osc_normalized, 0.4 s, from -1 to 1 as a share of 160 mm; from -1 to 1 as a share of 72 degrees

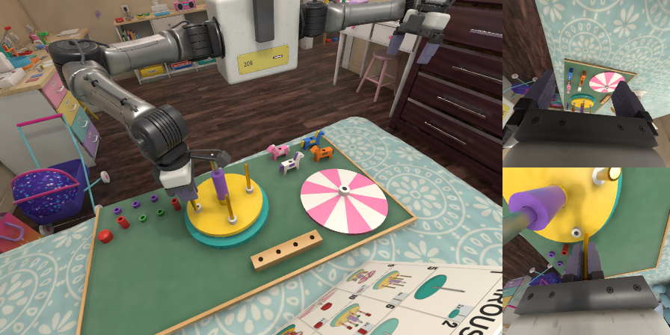R 541 -393 156, 0 1 -100, 98 -17 0, 9. L 419 321 290, 1 -24 -97, 100 4 0, 94. Base. Camera 926 -345 542, -70 20 -68, 36 93 -9

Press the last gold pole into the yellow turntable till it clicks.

[-0.006, -0.004, -0.022, 0.000, 0.000, 0.000, 1.00, 0.000, 0.000, 0.000, 0.000, 0.000, 0.000, -1.00, 0.000, 0.000, 0.000]
